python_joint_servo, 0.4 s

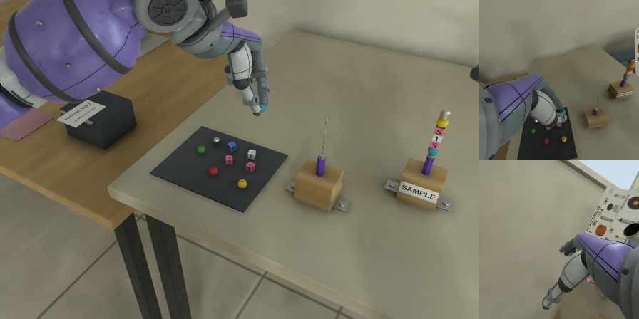R joints 50 40 33 137 47 -73 109, 488 -339 334, 78 61 12, 62 -78 -10, 96, tips 15 -12 123, 21 106 124, 4 106 125, -13 107 122. L joints 115 11 -60 75 57 -82 60, 639 -64 163, -6 -33 -94, -100 5 4, 2, tips 15 -33 124, 16 -57 126, 6 -44 69, -10 -40 61. Torso joints 380. Camera 130 -214 500, 72 26 -64, 32 -95 -3
right.servo_j([0.879, 0.692, 0.581, 2.391, 0.824, -1.272, 1.901])
right.gripper.move(0.096)
right.move_thumb(0.015, -0.012, 0.123)
right.move_index(0.021, 0.106, 0.124)
right.move_middle(0.004, 0.106, 0.125)
right.move_ring(-0.013, 0.107, 0.122)
left.servo_j([2.001, 0.200, -1.051, 1.307, 0.997, -1.424, 1.049])
left.gripper.move(0.002)
left.move_thumb(0.015, -0.033, 0.124)
left.move_index(0.016, -0.057, 0.126)
left.move_middle(0.006, -0.044, 0.069)
left.move_ring(-0.010, -0.040, 0.061)
torso.move(0.380)

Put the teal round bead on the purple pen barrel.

right.servo_j([0.879, 0.692, 0.581, 2.391, 0.825, -1.272, 1.900])
left.servo_j([2.065, -0.012, -1.065, 1.102, 0.948, -1.408, 1.072])
left.gripper.move(0.000)
left.move_thumb(0.016, -0.037, 0.123)
left.move_index(0.017, -0.052, 0.125)
left.move_middle(0.006, -0.043, 0.069)
